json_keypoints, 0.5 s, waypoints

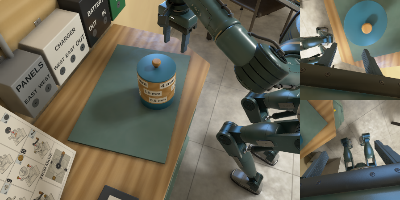R 416 14 340, 0 0 -100, 0 -100 0, 110. L 389 393 274, 0 0 -100, 100 -7 1, 60. Base. Camera 45 897 776, 41 -45 -80, -76 -65 -2
{"right": {"points": [416.2, 14.2, 459.8, 416.1, 79.2, 339.7, 416.1, -50.8, 339.8]}, "left": {"points": [388.4, 393.4, 394.5, 428.8, 390.2, 274.7, 349.2, 395.6, 274.3]}, "base": [0.0, 0.0, 0.000]}

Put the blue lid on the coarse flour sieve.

{"done": true}
